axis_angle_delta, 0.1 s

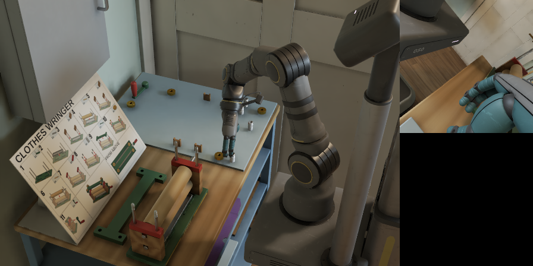R 319 -113 93, -1 1 -100, -13 99 1, 31, tips 13 17 104, 18 61 105, 4 61 106. Base. Camera -86 1102 1249, 29 -70 -65, -93 -38 -1

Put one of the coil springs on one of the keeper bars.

position: 0.5 -3.3 -2.7; rotation: -0.57 -0.55 0.61 1.3; gripper: 3.2; thumb: 0.0 0.0 0.0; index: 0.0 -0.1 0.0; middle: 0.0 0.0 0.0
